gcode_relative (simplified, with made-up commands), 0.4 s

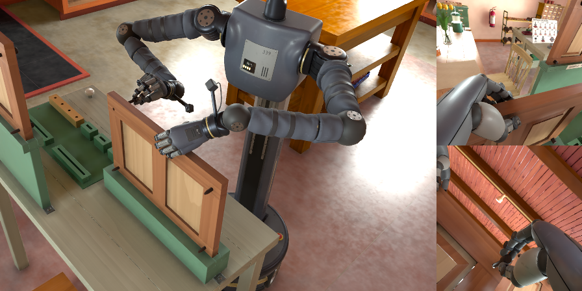R 471 -238 355, 98 -19 -9, 14 23 96, 9, tips 15 32 124, 24 55 125, 6 57 125, -10 43 56, -22 42 51. L 600 -40 380, -19 -69 -70, -94 32 -6, 18, tips 16 -34 123, 22 -68 126, 4 -67 126, -14 -66 122, -27 -64 109. Base. Camera 1399 510 1194, -69 -33 -65, -51 86 10

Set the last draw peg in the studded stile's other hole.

T1 G91 G1 X2.2 Y-0.2 Z-0.6 A0.0 B0.0 C0.0 S0.0
T1 M100 (thumb) 0.6 3.5 -0.9
T2 G91 G1 X0.0 Y0.0 Z0.0 A0.0 B0.0 C0.0 S3.5
T2 M100 (thumb) 0.4 -1.0 0.0
